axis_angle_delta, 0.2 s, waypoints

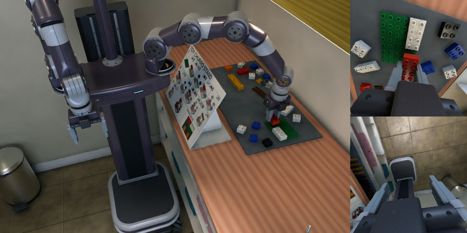R 323 -134 224, 0 0 -100, 0 -100 0, 94. L 294 617 67, -10 0 -100, 5 -100 0, 30. Base. Camera 1152 -14 975, -73 17 -66, 27 96 -6

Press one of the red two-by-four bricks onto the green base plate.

right position: 0.0 0.0 0.0
left position: 0.1 0.0 -1.1; rotation: -0.57 0.82 -0.05 0.1; gripper: 0.0
base: 0.0 0.0 0.0
